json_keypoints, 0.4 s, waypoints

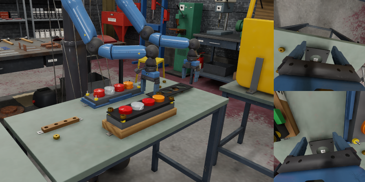R 532 -47 56, 0 -1 -100, -98 21 0, 86. L 613 331 60, 0 0 -100, 98 -21 0, 86. Base. Camera 1170 -1112 525, -52 77 -35, 82 57 3
{"right": {"points": [532.8, -46.3, 176.0, 584.5, -58.2, 55.8, 480.3, -36.2, 56.1]}, "left": {"points": [612.6, 330.8, 180.0, 664.6, 320.0, 59.9, 560.6, 341.9, 60.0]}, "base": [0.0, 0.0, 0.000]}

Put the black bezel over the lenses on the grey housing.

{"right": {"points": [532.7, -46.3, 166.0, 584.4, -58.3, 45.9, 480.3, -36.1, 46.0]}, "left": {"points": [613.8, 329.1, 168.0, 665.8, 318.5, 47.9, 561.7, 340.2, 48.0]}, "base": [0.5, -0.6, 0.000]}
